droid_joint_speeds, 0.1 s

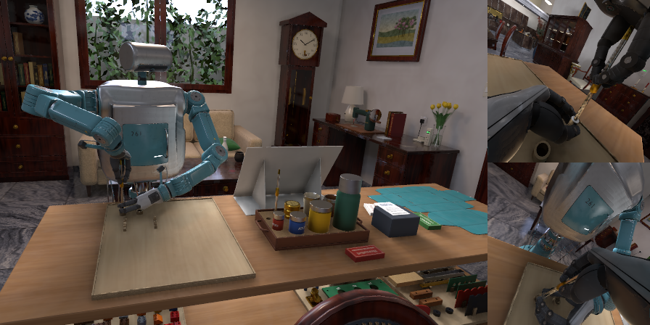R joints 108 33 -112 84 138 -81 -104, 441 -151 968, 0 0 -100, -81 59 0, 3, tips 15 38 124, 24 57 126, 6 55 125. L joints 51 11 -68 71 107 -34 4, 443 -148 865, -52 -74 -42, -82 57 0, 10, tips 15 -34 124, 23 -58 125, 7 -60 125. Torso joints 295. Base. Camera 1660 -302 1391, -85 45 -28, 45 89 6

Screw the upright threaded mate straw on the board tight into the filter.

[0.31, 0.68, -0.28, 0.91, -0.25, 1.42, 1.80, 1.00, 0.000, 0.000, 0.000, 0.000, 0.000, 0.000, 0.000, 0.000, 0.000, 0.01, 0.01, -0.01, 0.02, -0.01, 0.01, 0.03, 1.00, 0.000, 0.000, 0.000, 0.000, 0.000, 0.000, 0.000, 0.000, 0.000, -0.005, 0.000, 0.000, 0.00]
